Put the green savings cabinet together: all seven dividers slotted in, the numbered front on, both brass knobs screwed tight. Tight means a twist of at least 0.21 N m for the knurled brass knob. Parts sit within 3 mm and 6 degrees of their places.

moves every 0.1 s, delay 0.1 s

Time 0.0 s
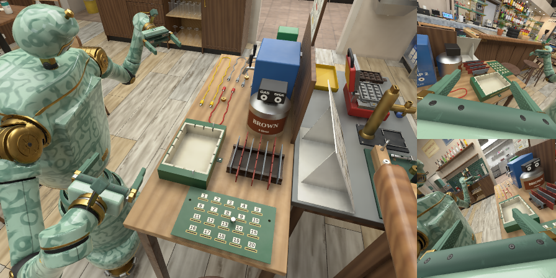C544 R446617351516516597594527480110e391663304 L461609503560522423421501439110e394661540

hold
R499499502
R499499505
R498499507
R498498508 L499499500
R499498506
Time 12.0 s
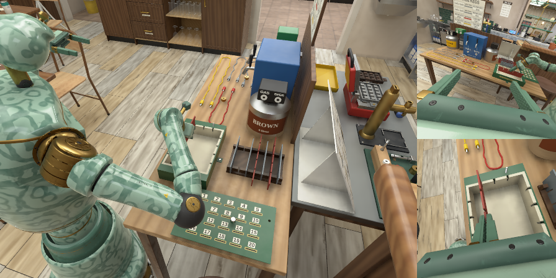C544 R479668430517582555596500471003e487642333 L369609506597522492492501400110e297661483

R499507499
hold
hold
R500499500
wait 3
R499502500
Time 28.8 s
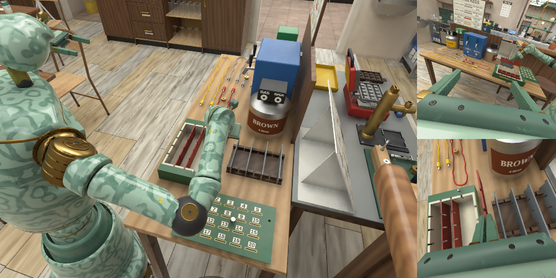C544 R517658420518582554596498470003e488630322 L369609506597522492492501400110e297661483

R457506510501499501500
R464511508
R478515504500500501500
R492515502
R498509501
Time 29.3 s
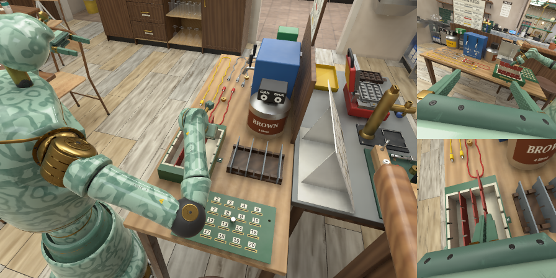C544 R499664424517582555596500471003e487634323 L369609506597522492492501400110e297661483

R500503500
R500500499
hold
hold
R500502499
R499506498499500500500
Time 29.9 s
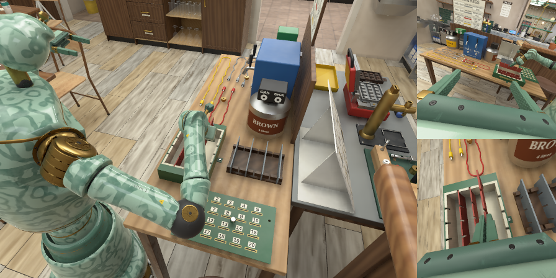C544 R499665424517582555596500471003e487635323 L369609506597522493492501400110e297661483

R499509499
R500511500
R500510500
R500508499
R500504499
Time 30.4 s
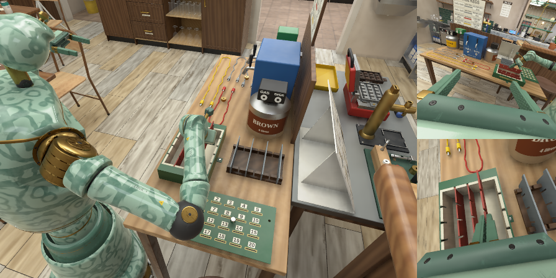C544 R499670424517582554596500471003e486637323 L369609507597522493492501400110e297661483

hold
hold
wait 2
R500502500500499499500
R500506501
R500509500
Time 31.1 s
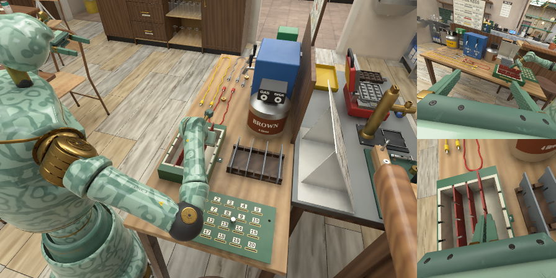C544 R499672424517582554596499471003e486637322 L369609506597522493492501400110e297661483

R500511499
R500512500
R499513500
R499512500
R500510500
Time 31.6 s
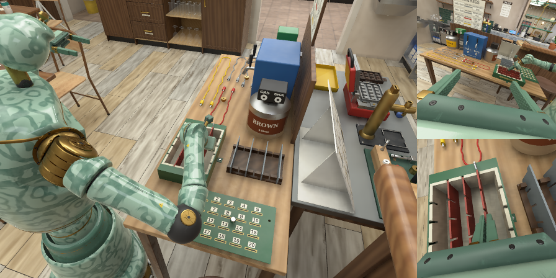C544 R499679424517582554596499472003e485640322 L369609507597522493492501400110e297661483

R500507499500500500500
hold
hold
hold
R500501499499500500521
hold
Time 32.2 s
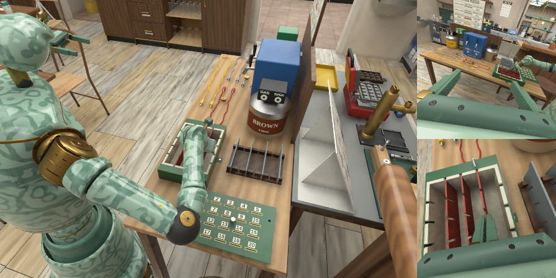C544 R499681424517582555596499471003e484641322 L369609506597522493492501400110e297661483

hold
hold
R499495500
R500489500
R502479499
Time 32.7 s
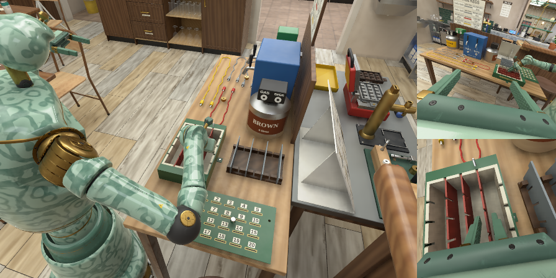C544 R499680424517582554596499471024e484641322 L369609506597522493492501400110e297661483

R504469498
R514469495
R530479490499500500500
R540489487
R544495486
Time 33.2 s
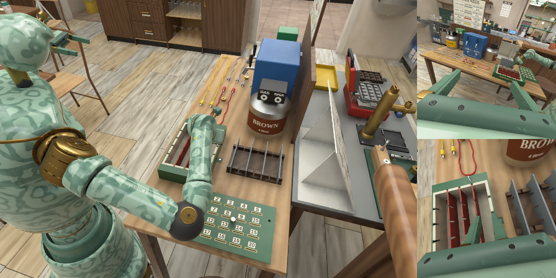C544 R508667421517583554596498471024e487634321 L369609506597522493492501400110e297661483

R543500486499501500500
R540505487
R529509490
R514513495
R504511498
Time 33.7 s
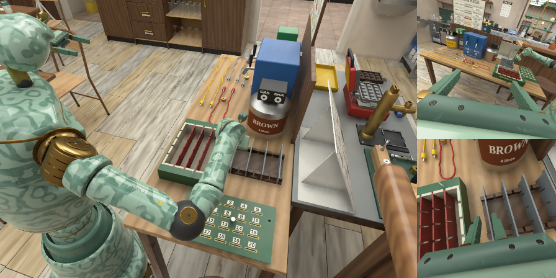C544 R528670414517583552596499471024e487632321 L369609506597522493492501400110e297661483

R500506500
hold
hold
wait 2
R499503500
R499508500501500501500
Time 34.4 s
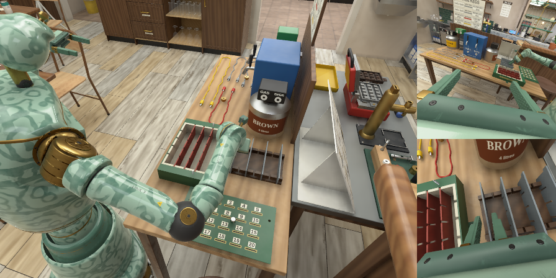C544 R528672414518583552596498471024e487634321 L369609506597522493492501400110e297661483

R500513500
R500515500501500500500
R499513500501500500500
R500509500501500500500
R500505500501500500500
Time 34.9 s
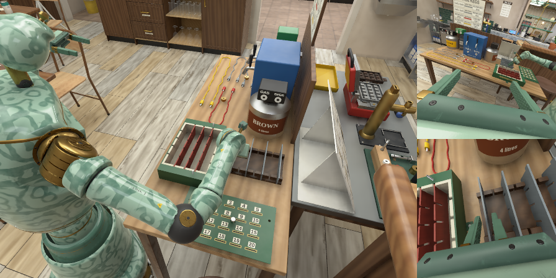C544 R528679414517583554596499471024e486636320 L369609506597522493492501400110e297661483

hold
hold
R499500500500500500476
hold
hold
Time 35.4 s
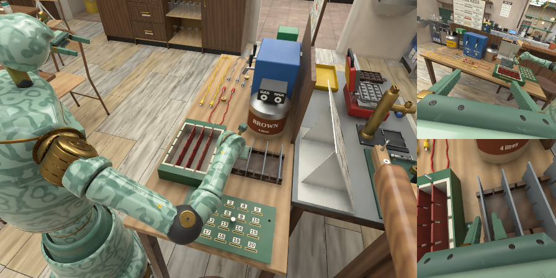C544 R528680414517582555596500471009e485637320 L369609506597522493492501400110e297661483

hold
R500498499
R500491499
R500481500
R499468500
R498458499500501500500
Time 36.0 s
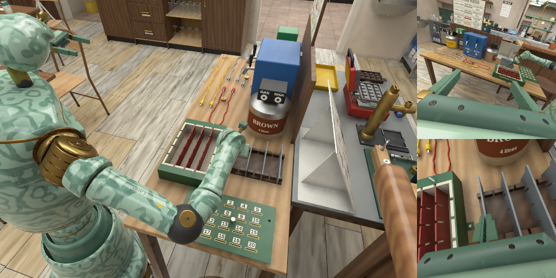C544 R528676414517582555596500471003e486636320 L369609506597522493492501400110e297661483

R492460499500507500500
R486468499500513500500
R483482498500517500500
R481492498500518500500
R481498498500518500500
